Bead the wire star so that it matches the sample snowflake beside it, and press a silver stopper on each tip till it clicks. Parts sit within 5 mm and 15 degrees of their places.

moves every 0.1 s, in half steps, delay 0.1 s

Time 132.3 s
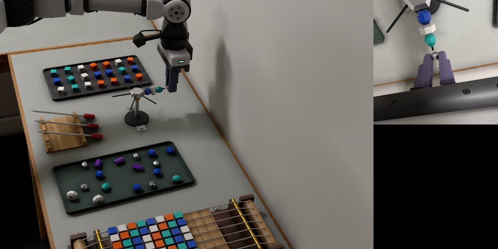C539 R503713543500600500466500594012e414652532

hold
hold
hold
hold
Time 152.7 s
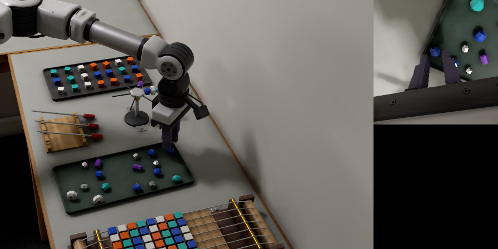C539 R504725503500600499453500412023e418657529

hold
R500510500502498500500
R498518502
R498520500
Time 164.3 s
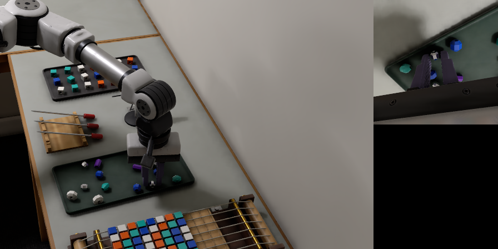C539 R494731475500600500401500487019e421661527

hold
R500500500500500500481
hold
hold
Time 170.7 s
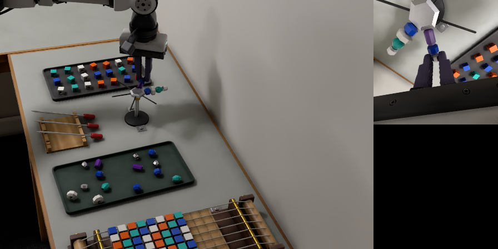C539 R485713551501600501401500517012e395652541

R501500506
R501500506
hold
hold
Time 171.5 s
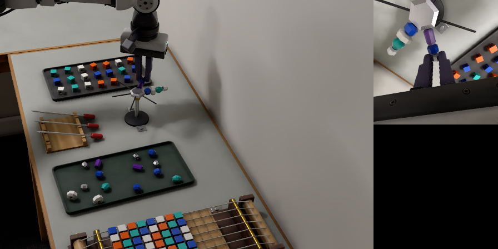C539 R485713551499600499402500518012e396652541

R501500508502500500510
R501500508502500500506
hold
hold
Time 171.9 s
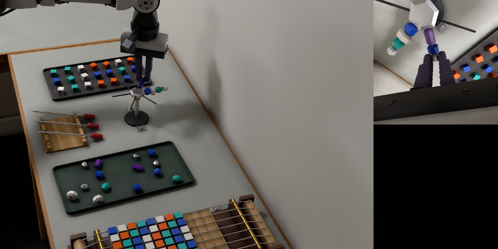C539 R485713551499600498402500518012e396652541

hold
R500490500
R500474500
R502468489500496500500
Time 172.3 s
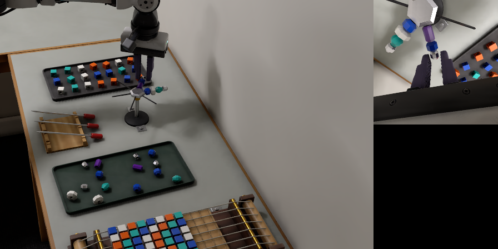C539 R485712552500600499402500517018e396652541

R504468475500490500505
R510478450500474500500
R514492423500456500500
R515500408500444500500
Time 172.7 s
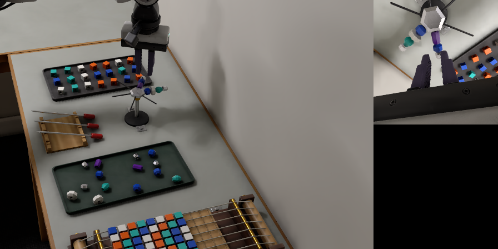C539 R486706546500600499400500508018e396649540

R513500409500438500500
R514500413500434500500
R514500415498434500500
R515506416498434500500
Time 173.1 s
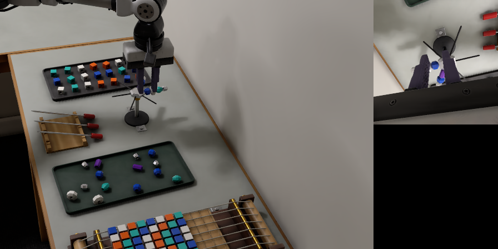C539 R489705527500600500407500463023e400648539

R515512416500434500500
R512532427500436500500e529522489
R510554438500436500500
R508568452498442500500
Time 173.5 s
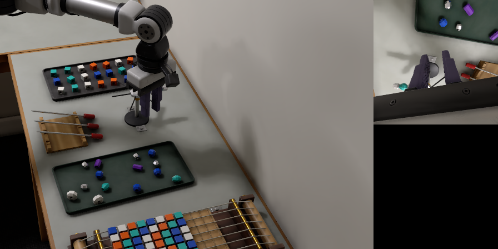C539 R491709509500600500435500424023e406650537

R506568464498452498500
R504554477500466498500
R502534486500480500500
R501516494
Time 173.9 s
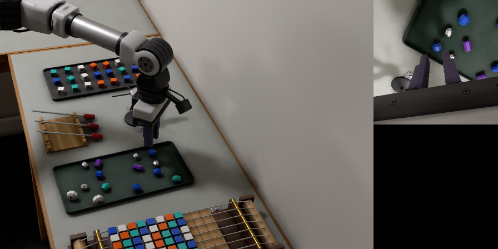C539 R493723500500600500468500405023e410658534

R500506498500498500500
hold
hold
hold
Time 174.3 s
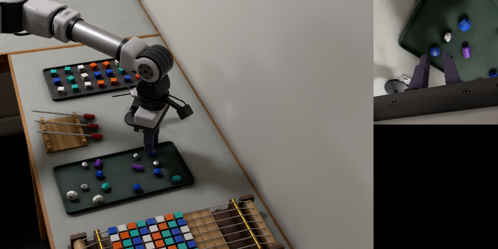C539 R493725500500600500470500405023e410658534

hold
hold
hold
hold
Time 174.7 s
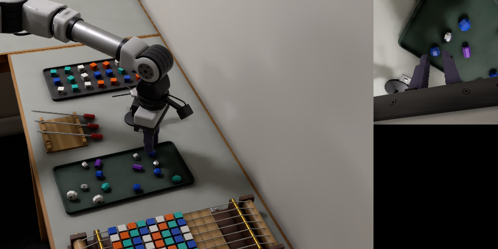C539 R493725500500600500470500405023e410658534

hold
hold
R500502500e502510500
R502512502500498500500
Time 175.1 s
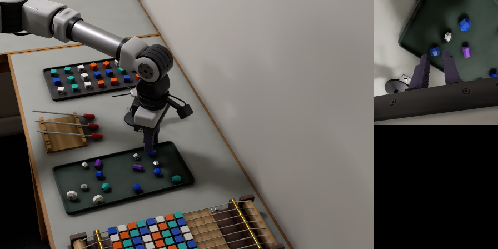C539 R493725500500600500470500405023e410659534

R502522502
R500526500500498500500
R500524500
R500516502
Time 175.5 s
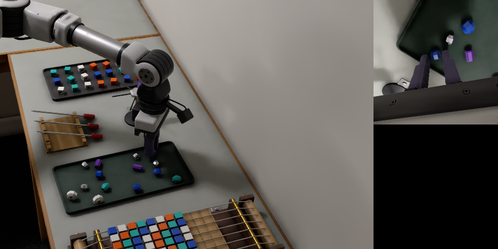C539 R493729500500600500471500404023e410661534

R500510500
hold
hold
R500500500500500500477
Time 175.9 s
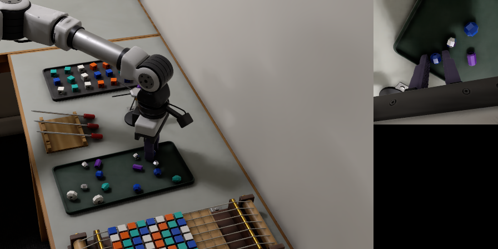C539 R493731500500600500471500404023e410662534

hold
hold
hold
hold
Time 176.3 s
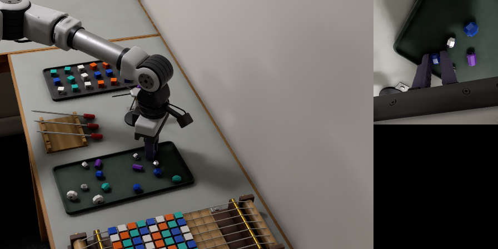C539 R493731500500600500471500404016e410662534

hold
hold
hold
hold
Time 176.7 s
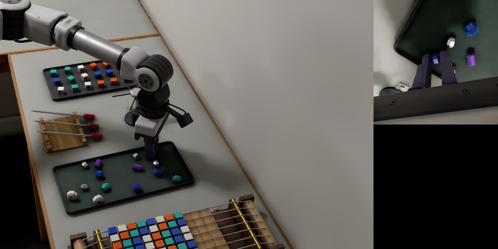C539 R493731500500600500471500404016e410662534

R500486500
R498464502
R495436509500502500500
R489414518500506500500
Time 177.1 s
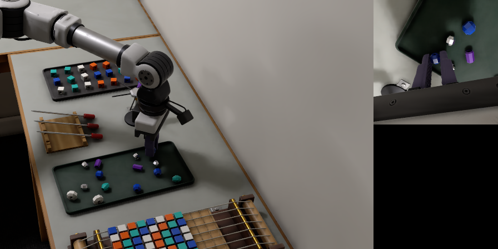C539 R493728500500600500471500404016e410660534

R478412536500512500500
R468422554500518500500
R457446572500520500500
R449470583500522502500
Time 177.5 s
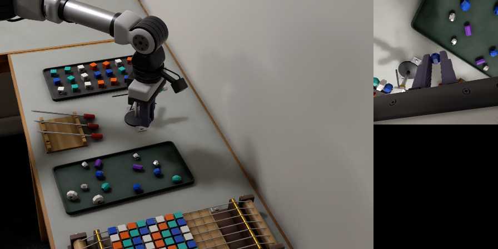C539 R489710508501600500463500407016e403651538

R446490590500522502500
R447498594500522500500
R445500594500522500500e436510515
R446500590502522500500
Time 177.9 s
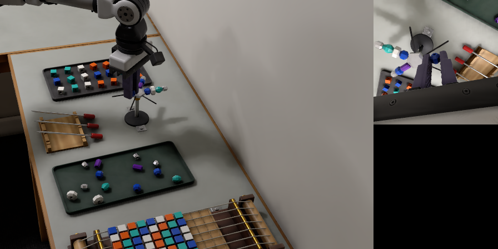C539 R478706527500600500448500414016e388649543

R451502583502518500500
R456504574500514502500
R470518552500510502500
R484534527
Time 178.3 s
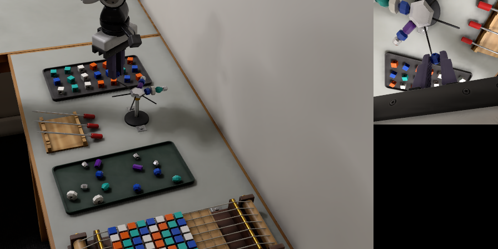C539 R467706545500600500437500423016e377650545

R494536511
R499528504
R500516500
hold
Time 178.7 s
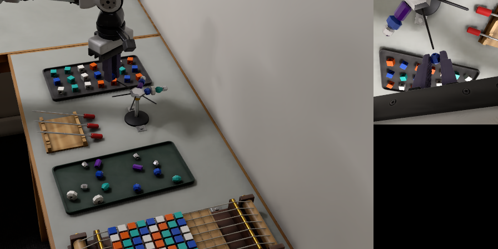C539 R465713549500600500435500424016e375653545

hold
hold
hold
hold
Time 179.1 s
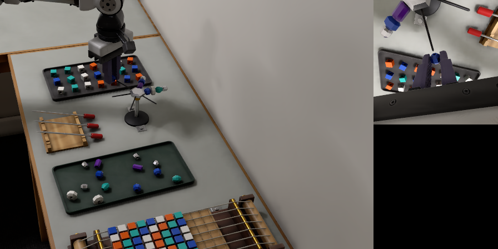C539 R465713549500600500435500424016e375654545

hold
hold
hold
hold
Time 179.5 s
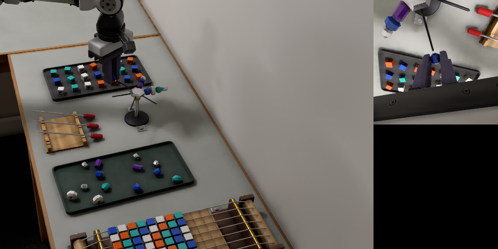C539 R465713549500600500435500424016e375654545

hold
hold
hold
hold
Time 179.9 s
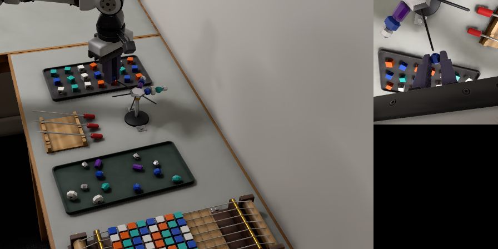C539 R465713549500600500435500424016e375654545

hold
hold
hold
hold
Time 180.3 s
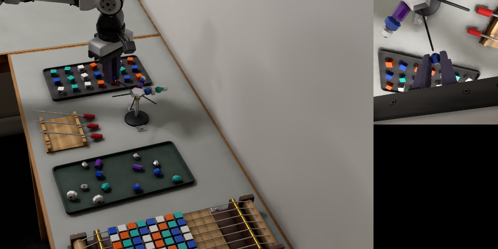C539 R465713549500600500435500424016e375654545

hold
hold
hold
hold
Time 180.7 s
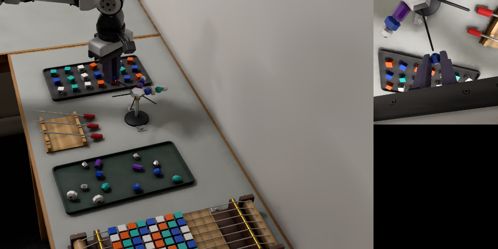C539 R465713549500600500435500424016e375654545

hold
hold
hold
R502498498500500498500
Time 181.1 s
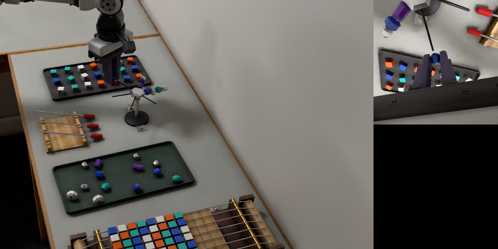C539 R465713549500600500435500424016e375654545

R506496497
R506496497498498498500
R506498497
R505500495500500500500
